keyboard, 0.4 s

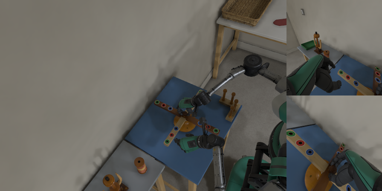R 65 1286 790, 0 100 0, -90 0 43, 22, tips 15 27 124, 24 63 125, 6 64 125, -10 40 64, -21 40 58. L 31 1168 571, -21 77 61, 94 0 33, 28, tips 16 -17 125, 16 -77 126, 7 -43 74, -10 -40 66, -21 -39 59. Base. Camera 1401, -12 80 59, 99 15 0

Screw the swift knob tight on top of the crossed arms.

R> e11 x15 thumb 0 5 -2 index -1 -3 -1 middle 0 -3 -1 ring 0 0 -3 little 1 1 -2
